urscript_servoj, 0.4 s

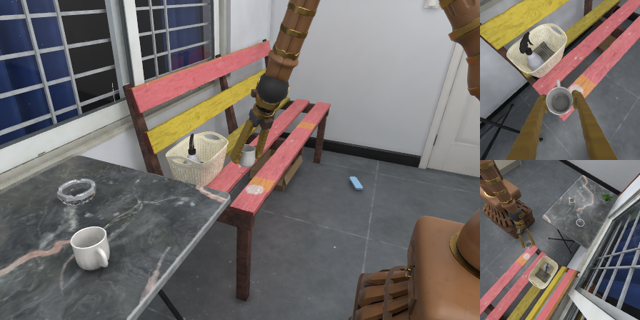R joints 15 33 128 -120 12 -37, 753 -253 708, 35 -28 -89, -63 -78 -1, 68. Camera 349 752 1249, 35 -82 -46, -92 -40 2
servoj([0.2597, 0.5727, 2.2418, -2.1012, 0.2072, -0.6519])
rq_move(131)

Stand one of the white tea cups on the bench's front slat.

servoj([0.3072, 0.7133, 2.2294, -2.4253, 0.3104, -0.2967])
rq_move(148)
